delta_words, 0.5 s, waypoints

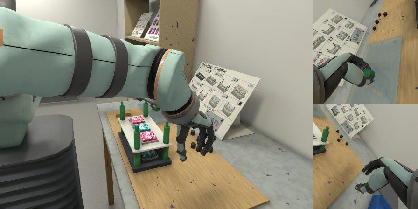R 82 241 344, 0 100 0, 86 0 52, 36, tips 12 15 105, 20 64 106, 6 64 105. L 8 404 969, 0 100 0, -96 0 28, 17, tips 13 -23 104, 20 -53 106, 6 -53 105. Base. Camera 450, 1 37 93, 100 -3 0

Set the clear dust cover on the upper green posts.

R right 0 open 1t500500500i500500500m500500500 L up 34 close 16t502484494i498509497m499507497 B500500500
